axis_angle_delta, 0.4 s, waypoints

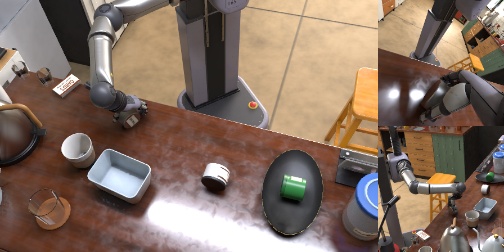R 310 -501 37, -12 -22 -97, -20 96 -19, 81, tips 13 -7 104, 18 86 105, 3 86 105, -11 86 102. Camera 1085 -567 1024, -54 18 -82, 42 90 -7

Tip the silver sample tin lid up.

position: 0.2 -0.1 -0.2; rotation: -0.21 0.94 -0.27 18.9; gripper: 7.4; thumb: 0.0 0.6 0.1; index: 0.0 -0.3 0.0; middle: 0.0 -0.3 0.0; ring: 0.0 -0.3 0.0
